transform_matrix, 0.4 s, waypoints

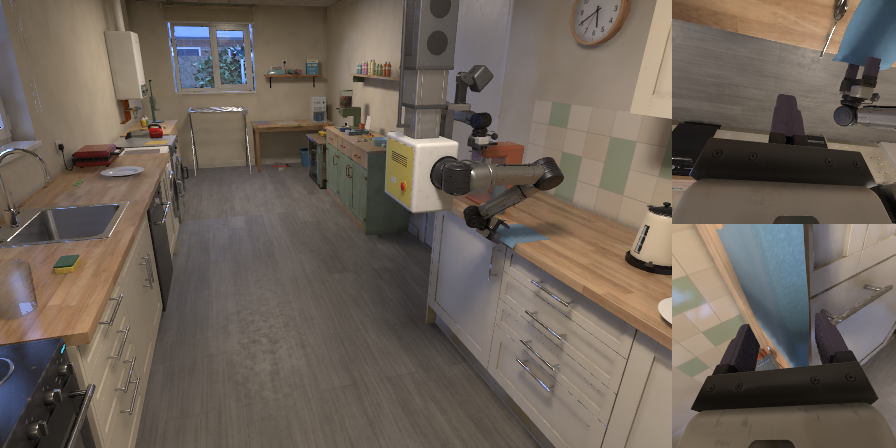R 380 -77 9, 85 0 -53, -53 0 -85, 70. L 389 184 291, 0 0 -100, 0 -100 0, 0. Base. Camera -781 -1555 723, 25 90 -36, 96 -27 0
right matrix: 0.000 -0.530 0.848 0.380 -1.000 0.003 0.002 -0.077 -0.004 -0.848 -0.530 0.009; gripper: 0.070
left matrix: 1.000 0.002 -0.002 0.389 0.002 -1.000 -0.001 0.184 -0.002 0.001 -1.000 0.291; gripper: 0.000
base: 0.000 0.000 0.000

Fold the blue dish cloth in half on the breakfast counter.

right matrix: 0.000 -0.529 0.849 0.376 -1.000 0.003 0.002 -0.077 -0.003 -0.849 -0.529 0.023; gripper: 0.029
left matrix: 1.000 0.002 -0.002 0.389 0.002 -1.000 0.000 0.184 -0.002 0.000 -1.000 0.291
